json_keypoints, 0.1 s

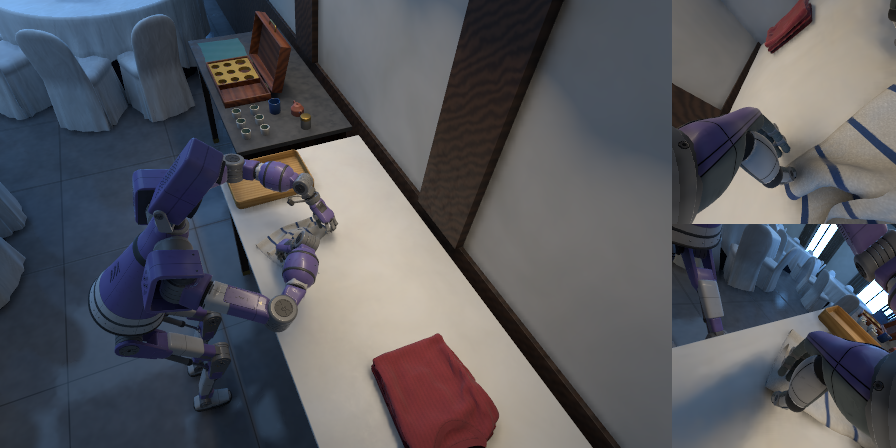R 445 -15 30, 0 0 -100, -45 89 0, 25, tips 15 27 125, 21 67 125, 4 67 125, -12 67 122. L 644 92 38, 12 6 -99, -47 88 0, 24, tips 15 -28 124, 21 -66 125, 4 -66 125, -13 -66 122. Base. Camera 198 -1021 1416, 27 61 -75, 93 -37 4
{"right": {"points": [444.7, -14.7, 149.9, 454.9, -34.5, 29.9, 434.6, 5.5, 29.9], "thumb": [14.9, 26.9, 124.5], "index": [20.9, 66.6, 125.2], "middle": [4.2, 66.8, 125.3], "ring": [-12.4, 67.5, 121.8]}, "left": {"points": [629.9, 84.3, 157.3, 633.7, 110.9, 38.3, 654.1, 72.4, 38.3], "thumb": [15.2, -27.6, 124.3], "index": [20.6, -65.8, 125.1], "middle": [4.1, -66.5, 125.0], "ring": [-12.8, -66.5, 121.8]}, "base": [0.0, 0.0, 0.000]}

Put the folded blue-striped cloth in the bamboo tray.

{"right": {"points": [444.6, -14.5, 145.9, 454.9, -34.7, 25.9, 434.5, 5.7, 25.9], "thumb": [15.0, 26.5, 124.6], "index": [20.9, 66.8, 125.2], "middle": [4.2, 67.0, 125.3], "ring": [-12.5, 67.4, 121.8]}, "left": {"points": [629.8, 84.3, 149.3, 633.6, 111.1, 30.3, 654.2, 72.2, 30.3], "thumb": [15.1, -27.1, 123.8], "index": [20.6, -65.9, 125.2], "middle": [4.2, -66.7, 125.0], "ring": [-12.8, -66.4, 121.8]}, "base": [0.1, 0.2, 0.000]}
